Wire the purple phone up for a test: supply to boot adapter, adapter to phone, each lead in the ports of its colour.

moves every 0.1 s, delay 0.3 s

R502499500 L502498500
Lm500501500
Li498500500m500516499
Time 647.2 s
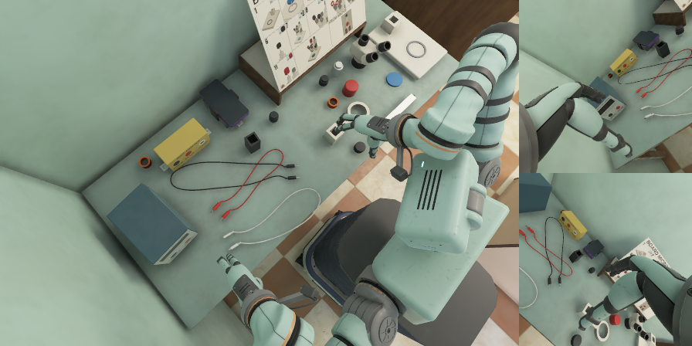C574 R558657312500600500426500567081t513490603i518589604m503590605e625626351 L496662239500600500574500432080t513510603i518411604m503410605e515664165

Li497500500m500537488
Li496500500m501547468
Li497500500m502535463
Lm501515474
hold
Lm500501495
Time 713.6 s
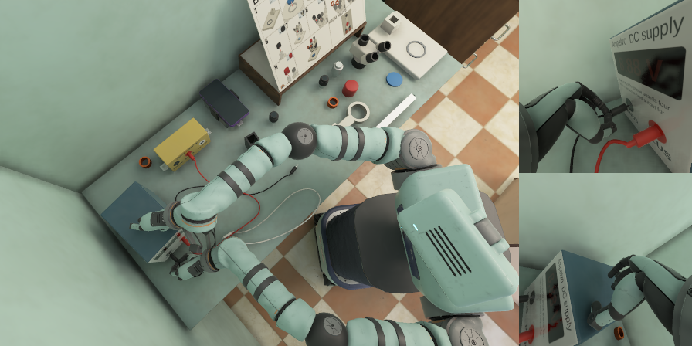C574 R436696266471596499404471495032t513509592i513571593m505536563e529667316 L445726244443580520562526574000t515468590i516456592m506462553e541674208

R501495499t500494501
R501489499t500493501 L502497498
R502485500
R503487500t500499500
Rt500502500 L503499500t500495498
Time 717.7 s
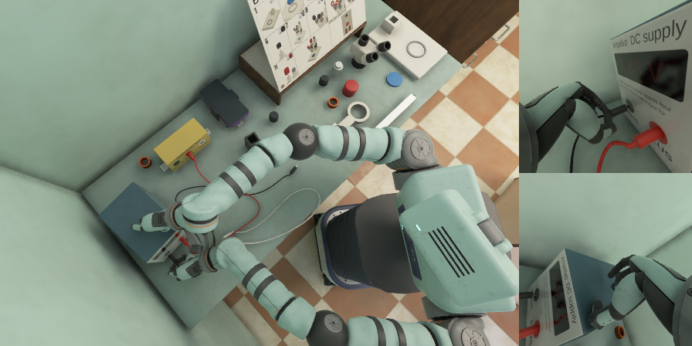C574 R436696266472596499404472495031t512510591i513571593m505536563e529668315 L444725243443580520562526574000t515469591i516456592m506462553e541675209

R503493501t499501500 Lt501494497i501506496
Lt501496498i501505497
hold
hold
R502501500
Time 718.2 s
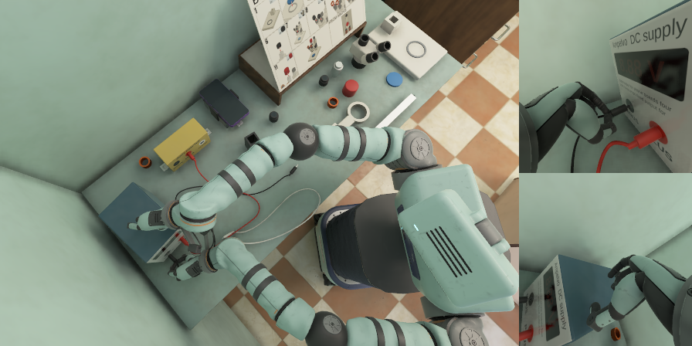C574 R436692266472596499404472495034t513507592i513571593m505536563e529665315 L444725243443580520562526574000t515468591i516456592m506462553e541675208

R502505500
R502507500
R502508500
R502507500 L501498500
R503506500 L500498501
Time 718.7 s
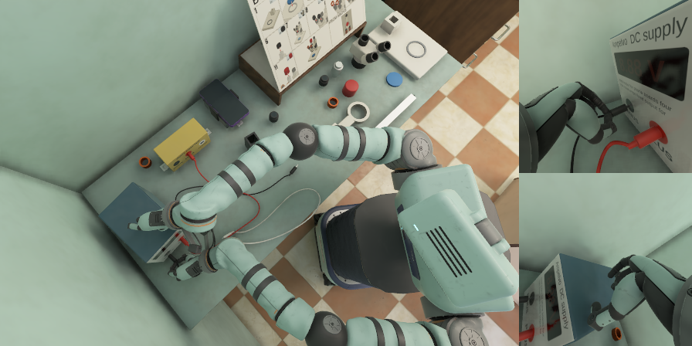C574 R436693266471596499404471495033t513508592i513571593m505536563e529666315 L444725243443580520562526574000t515469591i516456592m506462553e541674208

R502506500 L499499501
Lt500495498
R500501500t501497501 L500500500t500494497i501506496
R500496500t501496501 L501500500t501493497i502507496
R500490500 L502499500t501492496i502508495m500500499
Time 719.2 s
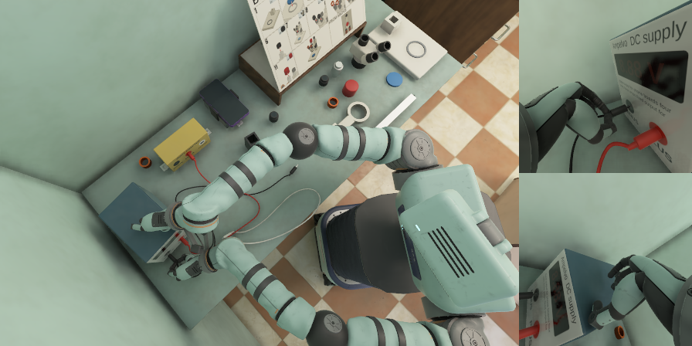C574 R436696266471596499404471495030t512510591i513571593m505536563e529667316 L444725243443580520562526574000t515469591i516456592m506462553e541675209

R502486500 Lt501491496i501509495
R503487501t501500500 Lt501491495i500509494
Rt500501500 Lt501493497i501507496
Lt501496498i501504497
Lm500500501
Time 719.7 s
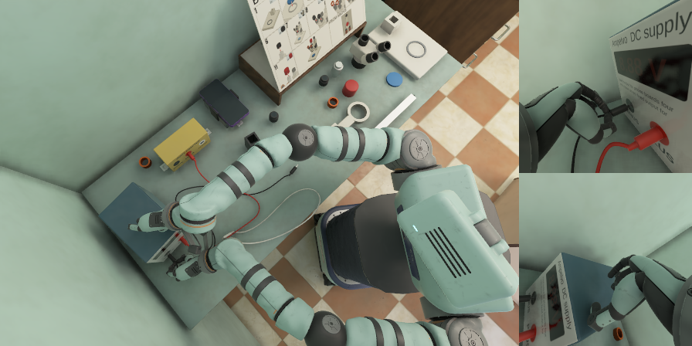C574 R436693266472596499404472495034t513507592i513571593m505536563e529666315 L444726243443580520562526574000t514468591i516456592m506462553e541675208

hold
hold
R503503500
R502507500
R502508500
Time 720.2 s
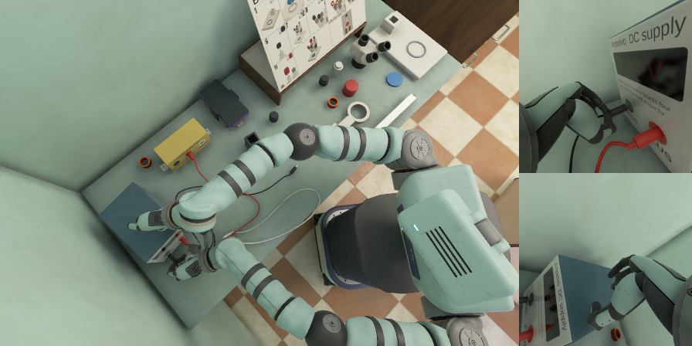C574 R436692266472596499404471495033t513508592i513571593m505536563e529665315 L444726243443580520562526574000t515468590i516455592m506462553e541675209

R502507500
R502506500 L501498500
R503505500 L499498501
R502505500t500499500
Li501505498
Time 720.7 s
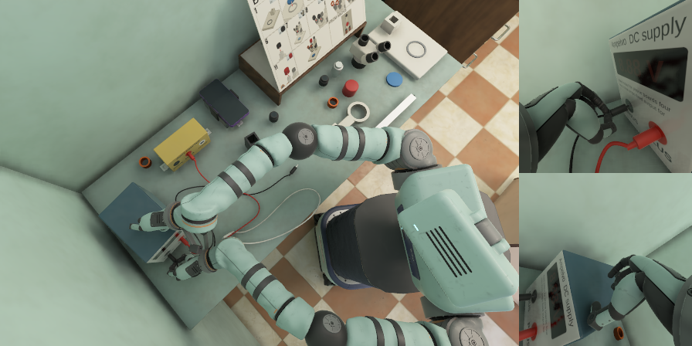C574 R436696266471596499404471495033t513508592i513571593m505536563e529667316 L444726243443580520562526574000t515468590i516455592m506462553e541675209

R500499500t500495501 L502500499
R501493500t500494501
R502488500t500494501
R503485500t500497500
R503489500t500501500
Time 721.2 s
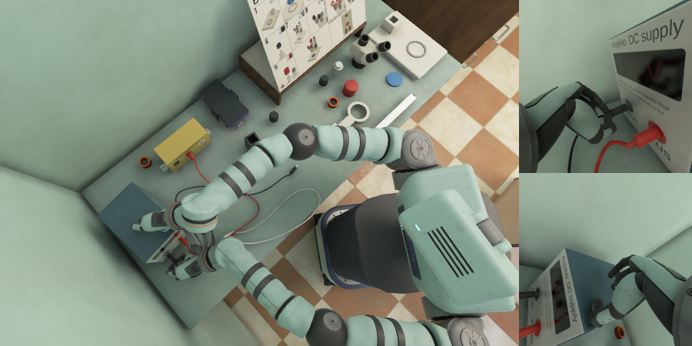C574 R436696266472596499404472495029t513512591i513571593m505536563e529667315 L444726244443580520562526574000t515468590i516455592m506462553e541676209

hold
hold
hold
R499501501
R495504503
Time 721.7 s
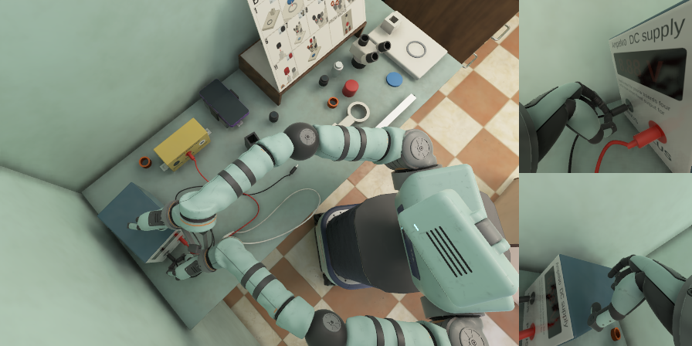C574 R436692266472596499404471495033t512508592i513571593m505536563e529665315 L444725244443580520562526574000t515468591i516455592m506462553e541675209

R494506504
R495507503
R498505501
R502504500
R505503500
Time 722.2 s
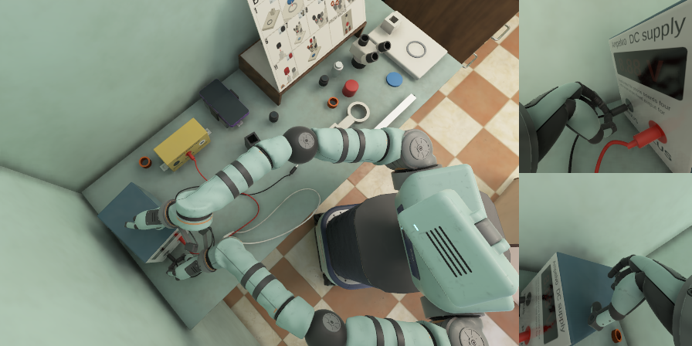C574 R433694267472596499404472495033t512508592i513571593m505536563e529667313 L444726244443580520562526574000t515468591i516456592m506462553e541675209

R506505501t501499500
R505505501
Rt500494501 L502499499
Rt500492501 Lt500495497i501506496
Rt500490501 Lt500494497i501507496
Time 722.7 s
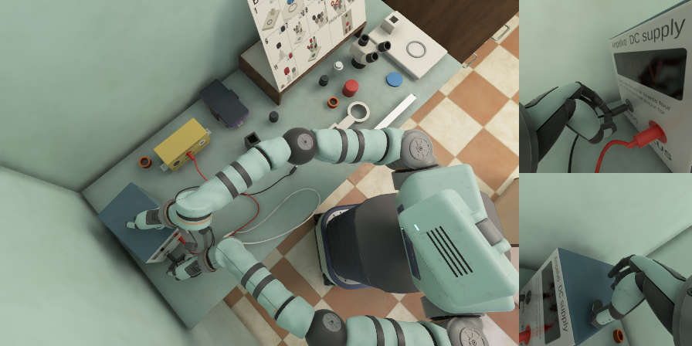C574 R433696268471596499404471495028t513512591i513571593m505536563e529668313 L444725244443580520562526574000t515468591i516455593m506462553e541675209

Rt499488501 Lt500493496i501508495
R502503499t499486501 L502498500t500492496m500500499
Rt499484500 L501498501t500491496i501509494
R503504498t499483500 L501498502
Rt500484499 L500498502
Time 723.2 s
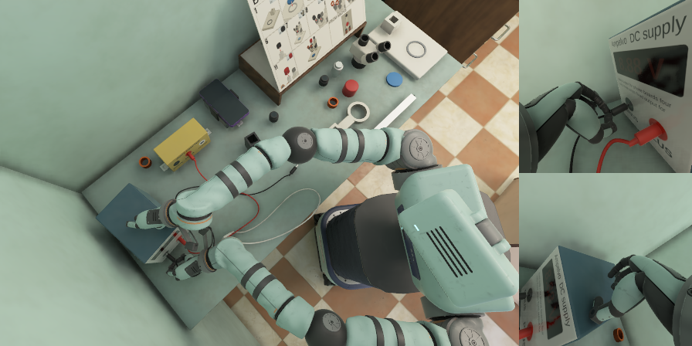C574 R433696268472596499404472495025t514516592i513571593m505536563e529668313 L444726243443580520562526574000t515468590i516455593m506462553e541676209

Rt502484499 L499498502t500491495
L499498502
Rt504485498
Rt505485498
L501499501
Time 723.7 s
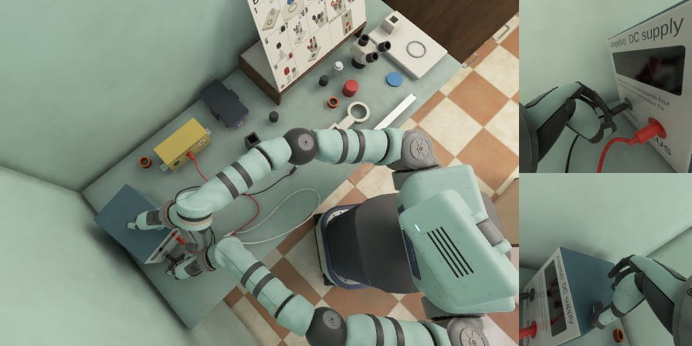C574 R433696267472596499404472495031t510510592i513571593m505536563e529668313 L443726244443580520562526574000t515468590i516455593m506462553e541677210

Rt506487498
Rt507488498
R502503499
R502498499t507490498
R502493498t505491498 L502498500
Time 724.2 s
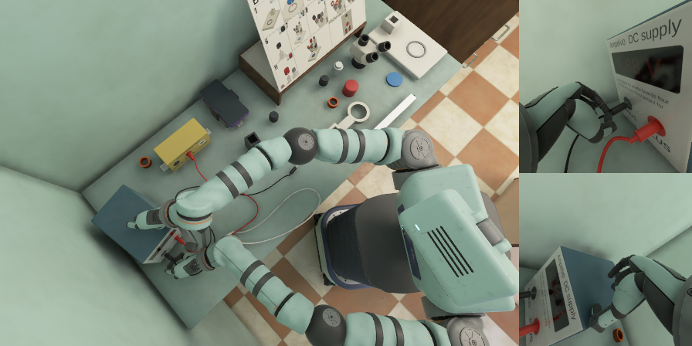C574 R433696268472596499404472495035t511506592i513571593m505536563e529668313 L443726245443580520562526574000t516467590i516454593m506462553e541677211

R502488498t504496498
R503488500t498504500
R503493501t495508501
R503497501t495508501
Rt497505500
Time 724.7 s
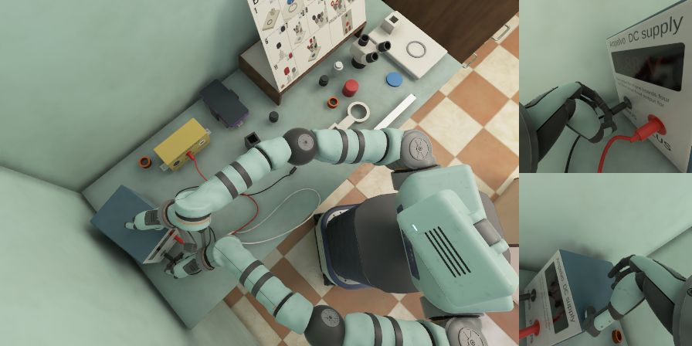C574 R433693267472596499404472495042t518499591i513571593m505536563e529667312 L442726245443580520562526574000t516467590i516454593m506462553e541677211

hold
L502499499t500494496i501509494m500500501
L501499498t499500498i500501496m500501504
Lt499508501i499492498m500502507
Lt499510501i499489499m500500505
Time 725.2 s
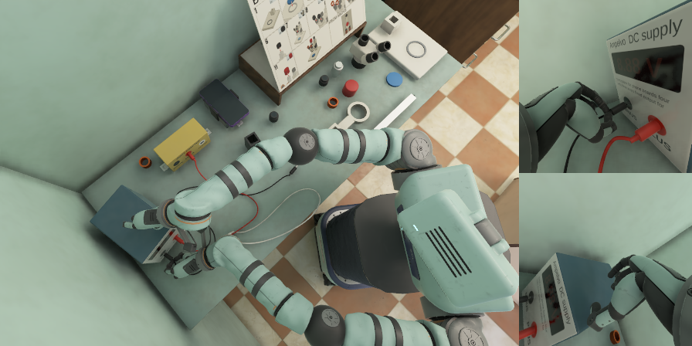C574 R433692267471596499404471495034t513507592i513571593m505536563e529666312 L442726245443580520562526574000t516467590i516454593m506462553e541677211

Lt499509501i498490500m499500505
Li499495500m499500504
L502499499i499499500
hold
hold
